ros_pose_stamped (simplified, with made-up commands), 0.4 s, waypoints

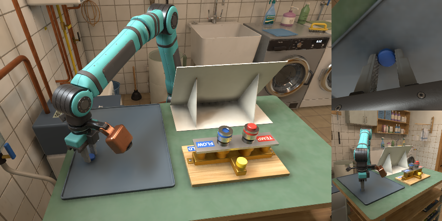R 681 -423 855, 0 0 -100, -90 43 0, 26. Base. Camera 1201 -222 1392, -81 10 -58, 12 99 0
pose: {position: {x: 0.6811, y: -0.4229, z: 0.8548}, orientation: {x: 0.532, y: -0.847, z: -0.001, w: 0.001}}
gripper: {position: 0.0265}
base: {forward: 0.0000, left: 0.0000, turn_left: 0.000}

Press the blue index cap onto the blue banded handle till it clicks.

pose: {position: {x: 0.7019, y: -0.2730, z: 0.9212}, orientation: {x: 0.528, y: -0.849, z: 0.000, w: -0.001}}
gripper: {position: 0.0144}
base: {forward: 0.0002, left: -0.0002, turn_left: 0.000}
